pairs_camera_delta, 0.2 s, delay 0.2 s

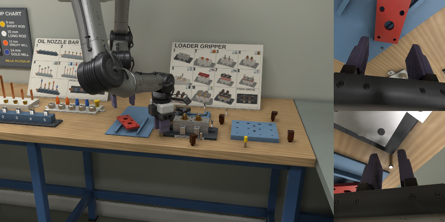R -18 60 1350, 0 93 36, 48 31 -82, 28. L -174 -33 1445, 0 93 36, -91 15 -39, 62. Base. Camera 573, 0 -93 -36

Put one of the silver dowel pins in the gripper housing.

R: position x=+0 y=+6 z=+2 rotation rx=+0.0 ry=+0.1 rz=-0.1 | L: position x=+0 y=+0 z=+0 | base forward=+0 left=+0 turn_left=+0.0
